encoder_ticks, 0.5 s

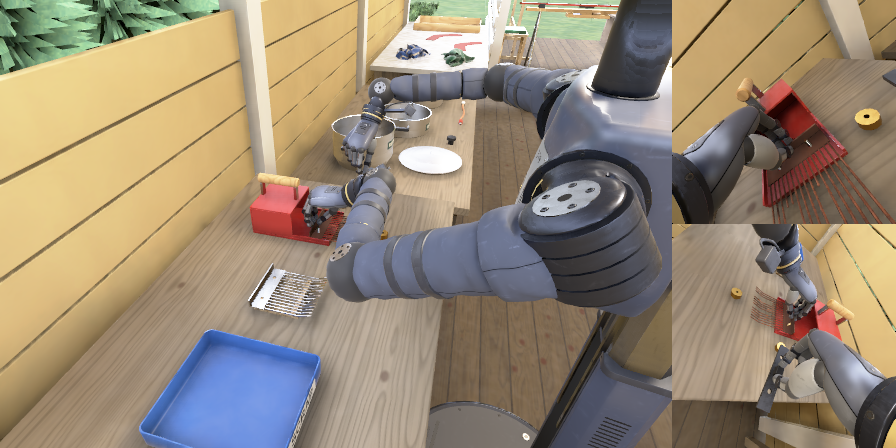R joints 68 64 -77 80 117 -68 -73, 529 -348 81, 0 0 -100, 20 98 0, 4, tips 15 33 124, 16 59 126, 7 45 63, -10 43 56, -22 42 51. L joints 55 -7 -84 75 -3 -82 85, 571 -149 29, 34 0 -94, -94 -1 -34, 0, tips 16 -41 124, 21 -55 125, 4 -53 125, -13 -51 122, -27 -51 110. Torso joints 736. Base. Camera 157 630 628, 35 -74 -57, -91 -42 0
2827,2779,1174,2957,3383,1274,1220,4,15,33,124,16,59,126,7,45,63,-10,43,56,-22,42,51,2671,1974,1090,2904,2015,1115,3015,0,16,-41,124,21,-55,125,4,-53,125,-13,-51,122,-27,-51,110,736,0,0,2048

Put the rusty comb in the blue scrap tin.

2825,2778,1173,2956,3383,1277,1218,0,16,45,121,18,48,122,6,44,63,-10,43,56,-21,41,51,2701,1978,1066,2919,2048,1102,3035,1,19,-72,107,19,-36,116,5,-45,120,-12,-46,120,-27,-51,110,738,0,0,2048
